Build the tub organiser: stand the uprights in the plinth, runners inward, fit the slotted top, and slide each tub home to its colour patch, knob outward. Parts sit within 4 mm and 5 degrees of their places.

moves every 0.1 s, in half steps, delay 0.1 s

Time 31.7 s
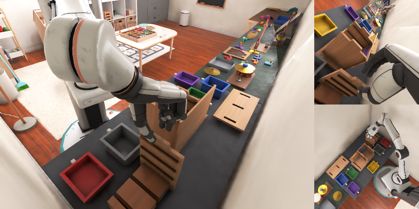C542 R508592325519597485562500579039t521537676i533596678m509596678r486557594l470555584e435532399

hold
hold
R502516498
R506532496
R508536496
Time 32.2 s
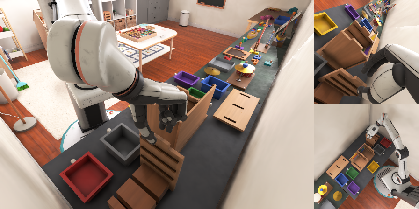C542 R509594324519597484562500579039t521537676i533596678m509596678r486557594l470555584e435532399

R506528496t500502500i500496500m500497500
R502524496t500508500i500491500m500492500
R502522498t500511500i500487500m500488500
R502512500t500511500i500488500m500488500
Rt500509500m500495500
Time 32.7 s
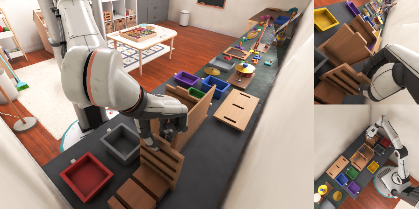C542 R510602323519597485562500579019t521546676i534585679m509586678r486557594l470555584e437534397

Rt500503500m500496500
Rt500498500i500498499m500495500
hold
Rt501507499i500496499m500498499
Rt502520494i498491497m500496496r500500496l500501498
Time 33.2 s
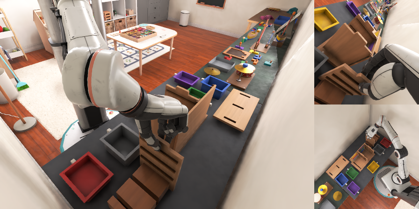C542 R511602323519597484562500579011t521547677i534579678m509579678r486557594l470555584e437534397

Rt503529489i497487495m499491494l501500496
Rt503530488i497485494m499488493r500500496l501501496
Rt503528489i497484494m499487494r500500496l501501496
Rr500500496l501501497
Rr500501496l500501497
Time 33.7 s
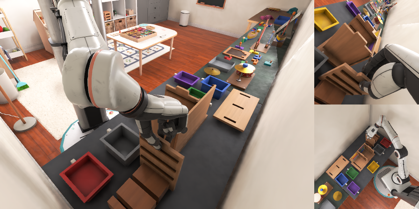C542 R511602323519597485562500579006t521552676i534579678m509580677r486557587l470557578e437534397

Rm499488494r500501496l500501497
hold
R498494502r500501496l500501497
R498478502
R498458502
